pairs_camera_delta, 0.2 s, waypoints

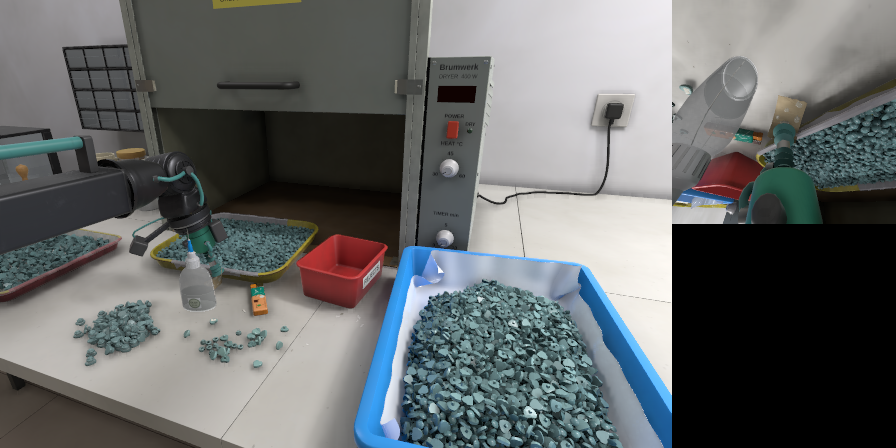R -214 89 709, 28 87 41, -65 -15 75, 0. Camera 373, -1 -93 -37

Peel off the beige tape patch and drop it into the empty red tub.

position x=-1 y=-4 z=-1
